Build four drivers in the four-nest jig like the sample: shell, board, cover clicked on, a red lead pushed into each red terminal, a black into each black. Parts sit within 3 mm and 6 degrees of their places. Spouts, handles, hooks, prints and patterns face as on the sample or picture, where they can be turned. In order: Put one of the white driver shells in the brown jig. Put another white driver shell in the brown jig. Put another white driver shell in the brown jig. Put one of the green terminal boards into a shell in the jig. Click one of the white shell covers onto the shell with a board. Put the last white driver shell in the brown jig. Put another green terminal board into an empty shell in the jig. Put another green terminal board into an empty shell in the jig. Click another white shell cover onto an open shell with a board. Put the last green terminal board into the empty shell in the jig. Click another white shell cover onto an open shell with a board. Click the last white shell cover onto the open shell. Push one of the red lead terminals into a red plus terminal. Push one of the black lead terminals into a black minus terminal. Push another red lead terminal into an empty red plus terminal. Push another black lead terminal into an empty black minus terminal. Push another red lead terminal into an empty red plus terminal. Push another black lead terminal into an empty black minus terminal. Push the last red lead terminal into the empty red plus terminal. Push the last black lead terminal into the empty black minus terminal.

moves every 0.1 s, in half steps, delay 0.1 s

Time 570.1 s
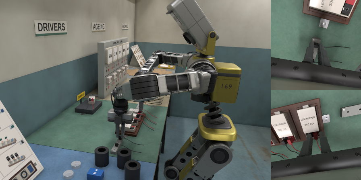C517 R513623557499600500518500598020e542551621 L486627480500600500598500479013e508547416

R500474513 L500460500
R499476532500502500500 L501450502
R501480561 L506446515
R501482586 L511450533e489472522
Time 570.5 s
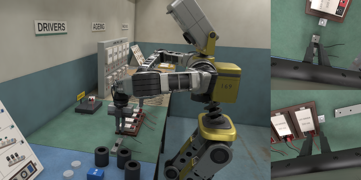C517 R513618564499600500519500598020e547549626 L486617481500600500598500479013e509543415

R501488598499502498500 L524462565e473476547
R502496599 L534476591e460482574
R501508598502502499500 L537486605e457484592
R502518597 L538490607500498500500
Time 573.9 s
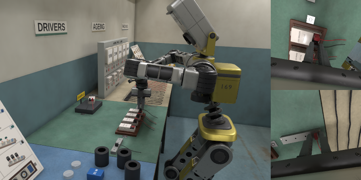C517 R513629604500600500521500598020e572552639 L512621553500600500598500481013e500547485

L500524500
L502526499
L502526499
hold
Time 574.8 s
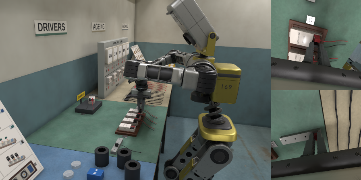C517 R513630604500600500521500598008e572552639 L512623553500600500598500481013e499548485

hold
hold
hold
R500498500 L497498499
R500488500 L498488501
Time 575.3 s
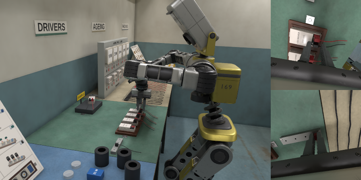C517 R513629604500600500521500598008e572552639 L512623553500600501598500480025e499547485

R500474500 L499478498
R502460499 L497480486
R501450497 L490486469e492480473
R499446485 L479490441
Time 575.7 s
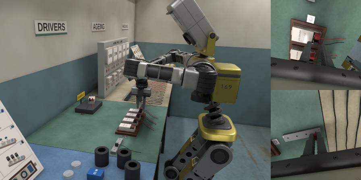C517 R513623604500600500522500598008e574550639 L512619551500600501598500481025e498544481

R495450466 L470488416
R491464432 L468488404
R487480405 L467490402
R486488391e421486468 L468492404e499484405
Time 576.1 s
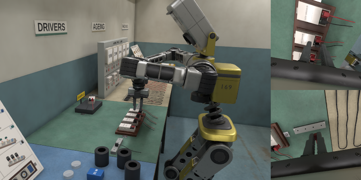C517 R512614594500600500521500598008e566547637 L506616533500600501598500480025e495541461

R487490389e416484459 L470494403
R488492390 L470494403498502501500
R486494391 L467498402
R486496391 L465500403
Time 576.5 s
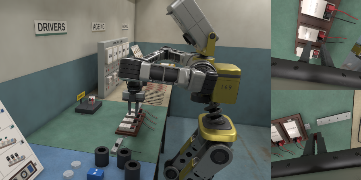C517 R509612570500600500521500598008e548545626 L499615512500600501598500480025e498540440

R486498390 L468504404e530498413
R486500390500498500500 L468506404e536498415
R486502391 L468508404e540506419
R486506391 L467512402499502498500e543514424
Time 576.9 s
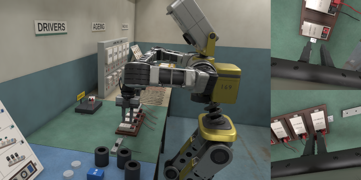C517 R506611546501600501521499598008e532545609 L492616492500600500598500480025e506540421

R486508391 L468518404e546514430
R486512391 L469524410e544514439
R486518391 L472526420e540514451
R488522398 L480520443
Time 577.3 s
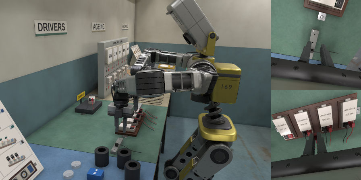C517 R503614523501600501521499598008e521548588 L485620471501600500598499479025e515543408

R490524410 L488514466
R492522436 L494508485
R494514460
R498508483
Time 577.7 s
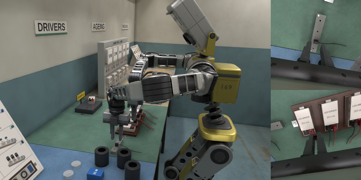C517 R501618506501600501521499598008e519551574 L483623465501600500598499479025e517544406

hold
R500500500
hold
R500500500
R500506500 L500506500
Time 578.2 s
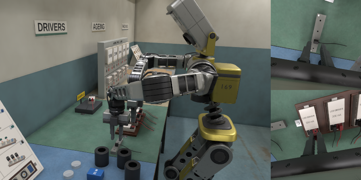C517 R501619504500600500521500598008e519551573 L483623465501600500598499479025e517544406

R500512500 L502514499
R499512498 L502520499
R499510498 L500522500
R500510500 L498518501
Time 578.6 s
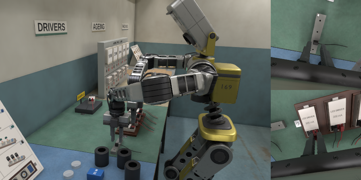C517 R501621504500600500521500598008e519552573 L483626465501600500598499479025e516546406

R500512500 L500512500
R498516501 L500506500
R501520502
R501524502
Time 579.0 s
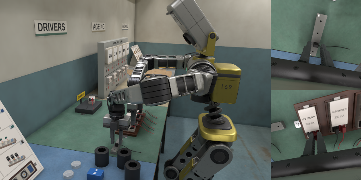C517 R501623504500600500521500598008e519554573 L483628465501600500598499479025e516546407

R501526502
R501520502500500500500
R501518502
hold
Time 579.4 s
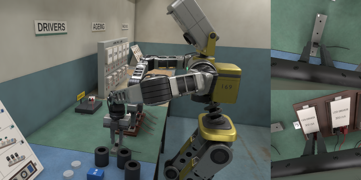C517 R501624504499600500521500598008e519554573 L483628465500600500598500479025e516546407

hold
R501510502 L497500499500500500475
R501502502
R501500502
R501500502500500500512
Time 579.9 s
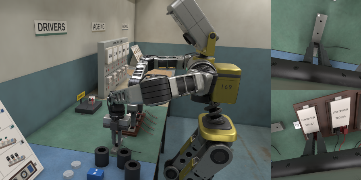C517 R501624504500600500521500598008e519554573 L483628465500600500598500479013e516547406

hold
R500498500
R500488500
R499474503 L500498500
